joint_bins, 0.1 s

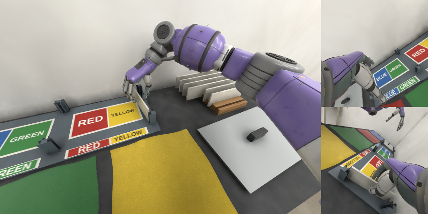R joints 123 34 -76 71 120 -79 -63, 586 -81 57, -2 9 -100, -14 99 9, 24, tips 15 27 125, 21 67 125, 4 66 125, -12 67 122. L joints 126 78 -46 112 86 -99 30, 470 360 228, 0 0 -100, -100 0 0, 96, tips 15 12 123, 21 -106 124, 4 -106 125, -12 -107 122. Torso joints 245. Base. Head -20 41. Camera 212 -29 334, 71 -26 -66, -34 -94 0

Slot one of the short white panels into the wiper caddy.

128 129 128 129 128 128 128 36 128 128 128 128 127 128 128 128 128 128 128 128 128 128 128 128 128 128 128 255 128 128 128 128 128 128 128 128 128 128 128 128 128 128 128 128 128 128
